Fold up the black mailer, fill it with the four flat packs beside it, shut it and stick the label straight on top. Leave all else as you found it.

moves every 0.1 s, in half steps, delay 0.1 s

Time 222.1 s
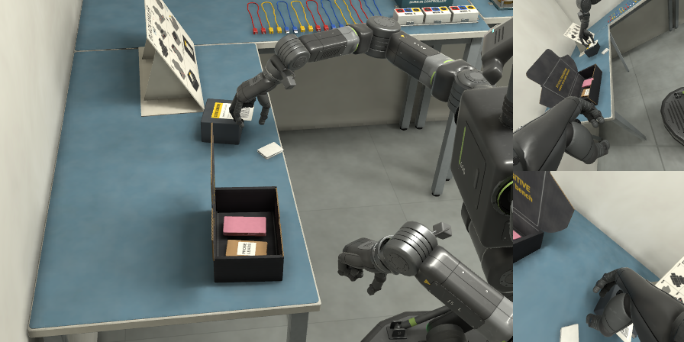C540 R502762616501600500400501492039t515520625i524573626m506574626r490540566l479539560e591724662 L557753468500600500553500415030t515476624i524431625m507431625r490460566l478461559e627727402

R519504505500540500500
R519504505500538500500
R520502507500538500500
R522502506502538499500
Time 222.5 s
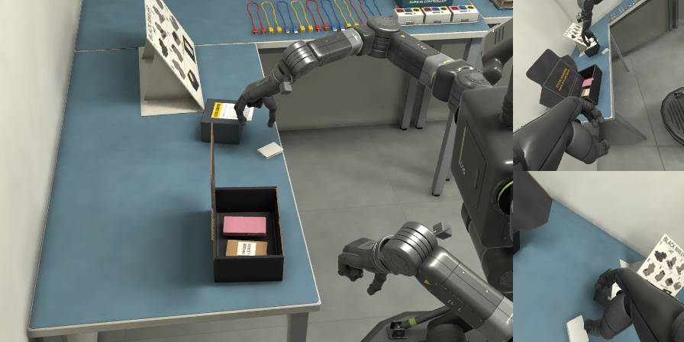C540 R506764617500600499403500522058t515511625i524583626m506583625r490540566l479539560e591724662 L557753468500600500553500415030t515476624i524431625m507431625r490460566l478461559e627727402

R521504504502538499500e488492491
R518504503500540500500
R517504506500540500500
R517506506500540500500
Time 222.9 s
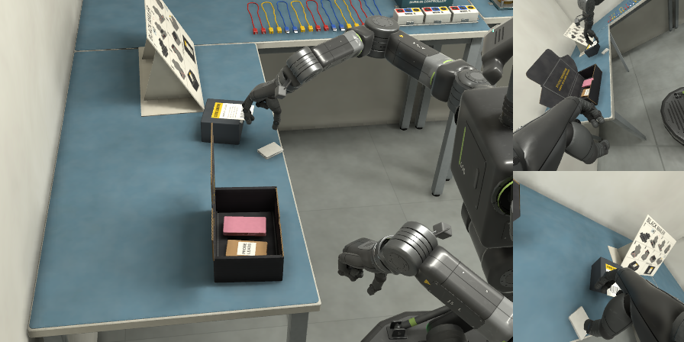C540 R510765618500600500412500548058t515511625i524583626m506583625r490540566l479539560e589723661 L557753468500600500553500415030t515476624i524431625m507431625r490460566l478461559e627727402

R515508505500538500500
R515508505499538498500
R515508505499538498500
R516516507500534500500
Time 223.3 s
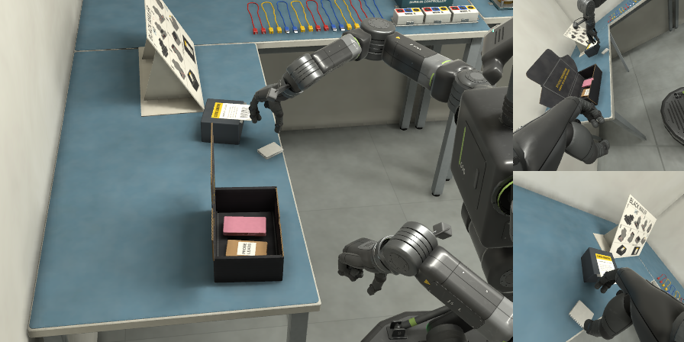C540 R513766619500600499428501569058t515511625i524583626m506583625r490540566l479539560e586724659 L557753468500600500553500415030t515476624i524431625m507431625r490460566l478461559e627727402

R518536510502522499500
R517548513
R511546514500502500500e513510511
R506534510
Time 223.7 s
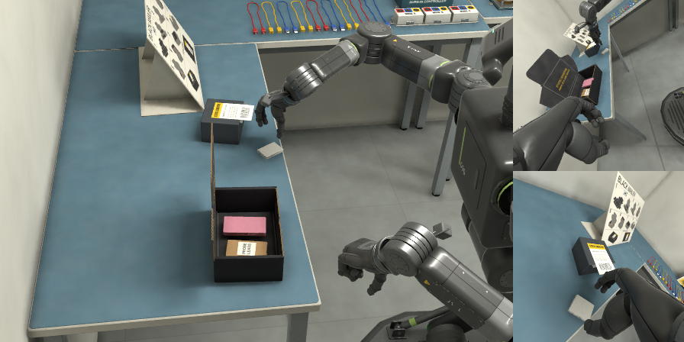C540 R516771620500600500440501580058t515511625i524583626m506583625r490540566l479539560e585727658 L557753468500600500553500415030t515476624i524431625m507431625r490460566l478461559e627727402

R503516505
hold
hold
R501510502t500498500i500501500m500501500
